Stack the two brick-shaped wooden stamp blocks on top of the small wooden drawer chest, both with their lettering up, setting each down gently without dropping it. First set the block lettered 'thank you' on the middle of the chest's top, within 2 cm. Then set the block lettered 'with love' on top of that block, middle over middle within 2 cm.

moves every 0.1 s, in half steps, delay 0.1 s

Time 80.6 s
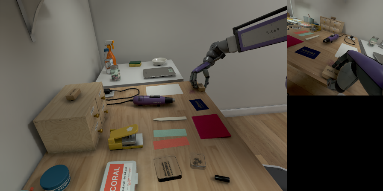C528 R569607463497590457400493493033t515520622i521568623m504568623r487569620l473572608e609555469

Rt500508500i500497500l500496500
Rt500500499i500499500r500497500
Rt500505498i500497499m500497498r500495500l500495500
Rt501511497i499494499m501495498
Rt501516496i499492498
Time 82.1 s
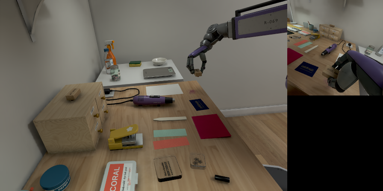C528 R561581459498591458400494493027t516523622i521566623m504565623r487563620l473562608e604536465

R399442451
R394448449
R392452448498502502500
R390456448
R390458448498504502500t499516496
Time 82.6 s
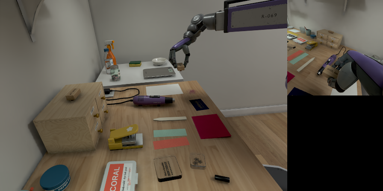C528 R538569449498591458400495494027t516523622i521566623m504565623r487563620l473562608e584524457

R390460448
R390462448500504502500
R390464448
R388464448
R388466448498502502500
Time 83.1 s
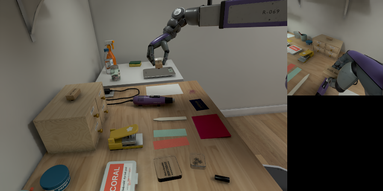C528 R509559435497591458400495496027t515523622i521566623m504565623r487563620l473562608e561517447

R388466448498504502500
R388468448
R386470448
R387470450500502502500
R387474450500504502500
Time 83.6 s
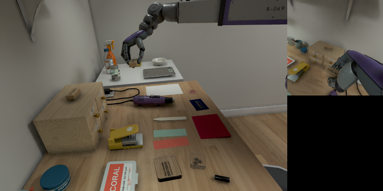C528 R482552423496590457400495497027t515523622i521566623m504565623r487563620l473562608e537511439

R387478450
R385482451498504502500t498516496i500492499r501496499
R385488453
R383496453
R385506453500502502500
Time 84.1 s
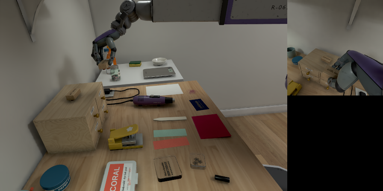C528 R454548411495590457400494499027t514523622i521566623m504565623r487563620l473562608e511507429

R387514450
R401524451500502502500
R422532456
R449534462
R468526474
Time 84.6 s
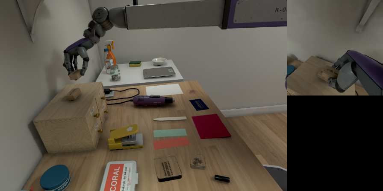C528 R432552401495590457400494500027t514523622i521565623m504565623r487564620l473562608e487510420

R486514484
hold
hold
hold
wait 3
R504496501t500516495i500493498m500496498
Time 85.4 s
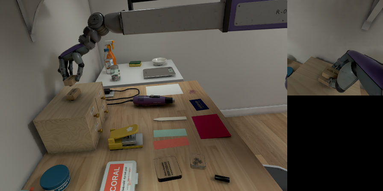C528 R427556397494590457400494500027t514523622i521565623m504565623r487564620l473562608e483514417

hold
hold
hold
hold
R501508492
R500520484
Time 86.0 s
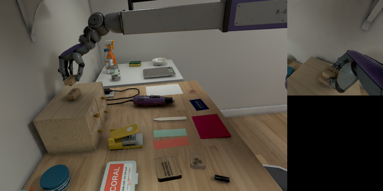C528 R428556397494590457400494500027t514523622i521566623m504565623r487564620l473562608e483514417

R499526480
R500524484500502500500
R501516490
R503512496
hold
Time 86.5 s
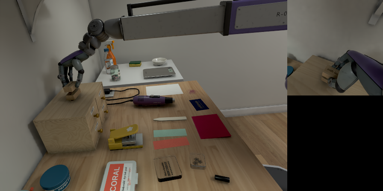C528 R427562394494590457400494501027t514523622i521566623m504565623r487564620l473562608e483519414

hold
Rt501516496m500496499
hold
hold
Rt500508498i500496499m500498499r500498499
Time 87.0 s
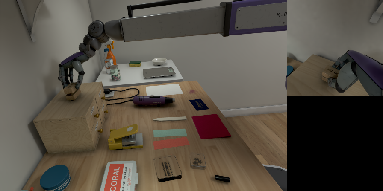C528 R427563393494590457400494501027t515523622i521566623m504565623r488563620l473562608e483519413

Rt499500500i500499500m500500499r500501500
Rt499499500i500501500m500501500l500501500
Rm500501500r500501500
Rt500500499i500501500m500501500r500501500l500502500
Rt500499500i500501500m500502500r500502500l500502500
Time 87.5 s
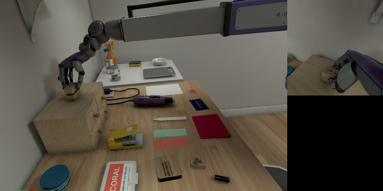C528 R427563393494590457400494501031t515521622i521567623m504566623r487565620l473563608e483519413

Rt500495500i500505500m500505500r500505500l500506500
Rt500493500i500510500m500511500r500510500l501510500
Rt500493500i500511500m500512500r500513500l500513499
Rt500497500l500512499
Rr500507499l499509499
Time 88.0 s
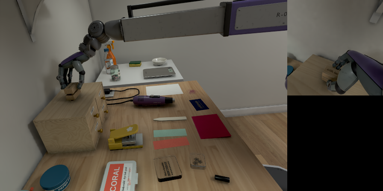C528 R427563393494590457400494501046t515515622i522576623m503576623r487574620l473573608e483519413

Rt500501500
hold
hold
R502482500t500496500i499505500m501504500r500503500l500504499
R502468500t500493500i499508500m501508500r500507500l500507498
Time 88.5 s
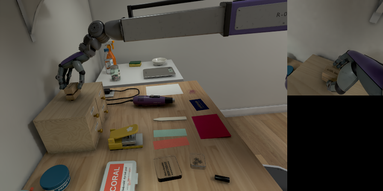C528 R427563393494590457400494501050t515515622i522579623m503580623r487581619l472582606e483519413

R502452500t500490500i500510500m500510500r500510500l500508497
R508446499t500491500i500509499m500509500r500509500l500508497
R530440500r500506500
R558440498m500503500
R584450497
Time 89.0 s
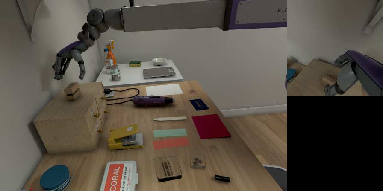C528 R430552393494590458400494501073t515503622i521592622m504592623r487592619l472592603e484511413

R598466495
R602480497
R602484497
R590488496
R574490498
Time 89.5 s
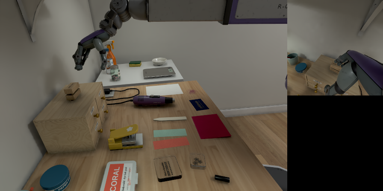C528 R452545392493590458400493501074t515503622i521592622m504592623r487593619l472593603e506505412

R552492499
R534494500
R518496500
hold
hold
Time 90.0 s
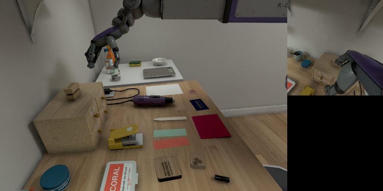C528 R462544392494590457400494501074t515503622i521592622m504592623r487593619l472593603e518504411

hold
hold
hold
hold
hold
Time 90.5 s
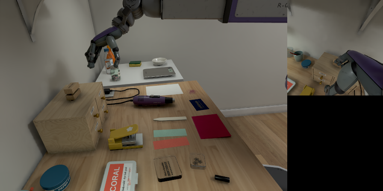C528 R462544392494590457400494501074t515503622i521592622m504592623r487593619l472593603e517504411

hold
hold
hold
hold
hold
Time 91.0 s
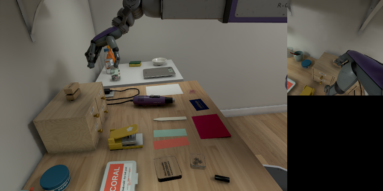C528 R462544392494590457400494501074t515503622i521592622m504592623r487593619l472593603e517504411

done
